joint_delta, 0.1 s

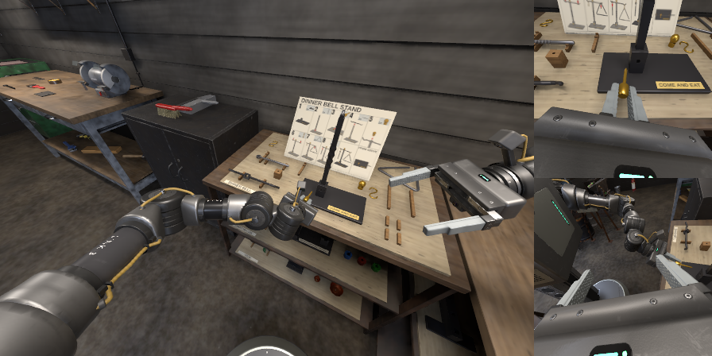R joints 77 88 -59 128 -39 50 -102, 364 -283 1070, 2 92 -40, 100 -2 0, 110. L joints 68 4 -90 100 -23 -68 89, 568 -141 846, 76 -44 -47, -57 -80 -17, 17. Torso joints 630. Base. Head 0 41. Camera 134 -1 1334, 75 0 -66, 0 -100 0

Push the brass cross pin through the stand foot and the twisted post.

L505463436482619466537484 B500500500
